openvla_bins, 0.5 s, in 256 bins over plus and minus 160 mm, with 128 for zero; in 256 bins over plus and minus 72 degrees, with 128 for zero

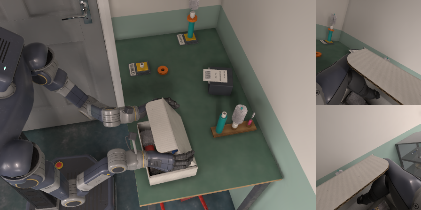R 82 158 1101, 65 -31 69, 75 37 -54, 87, tips 15 -4 125, 21 99 125, 4 97 125, -13 98 121, -28 98 106. L 53 45 1188, 86 48 15, -42 85 -33, 86, tips 15 4 125, 21 -98 125, 4 -97 125, -13 -98 122, -27 -96 107. Base. Camera 1163, 0 -58 -82

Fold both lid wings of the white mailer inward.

99 149 122 105 117 91 227 128 128 128 128 126 128 128 128 128 128 128 128 128 128 128 92 127 137 153 150 157 229 128 128 128 128 128 128 128 128 128 128 128 128 128 128 128 128 128 128
